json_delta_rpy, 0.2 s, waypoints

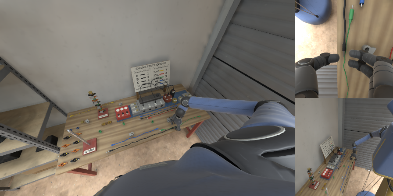R 465 -441 62, 1 0 -100, 100 -2 1, 23, tips 0 -23 159, 15 22 160, -15 22 160. Base. Camera 128 -35 1011, 62 -21 -75, -33 -94 0

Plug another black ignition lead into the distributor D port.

{"arm": {"position": {"x": 0.2, "y": 0.3, "z": -2.5}, "rotation": {"roll": -0.2, "pitch": 0.1, "yaw": 0.0}, "index": {"index_x": 0.0, "index_y": 0.5, "index_z": 0.0}, "middle": {"middle_x": 0.0, "middle_y": 0.0, "middle_z": -0.1}}, "base": {"forward": 0.0, "left": 0.1, "turn_left": 0.0}}
